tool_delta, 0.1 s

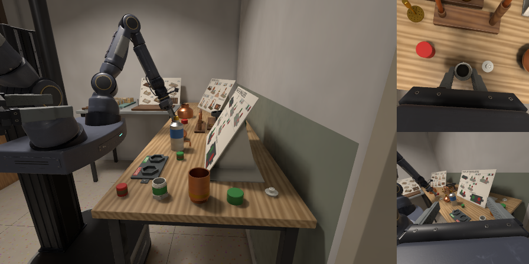R -286 64 382, 64 7 76, 76 9 -64, 110. L -148 273 1140, 41 91 -1, -1 0 -100, 38. Base. Camera 337, 0 30 95, 100 0 0

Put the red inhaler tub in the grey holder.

R500500500500500500500 L497506487500500501463 B500500500
